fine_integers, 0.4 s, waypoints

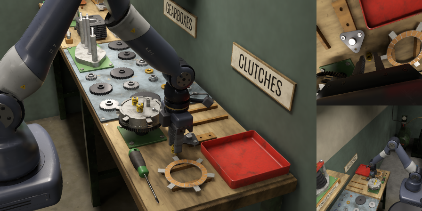R 495 -27 29, -1 0 -100, -1 -100 0, 28. Base. Camera 83 -880 715, 33 79 -51, 92 -39 0
49473,-2705,2880,-31412,199,213,2801,0,0,0

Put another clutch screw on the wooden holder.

49517,-2538,10617,-31427,2597,-663,2801,1,-5,-1
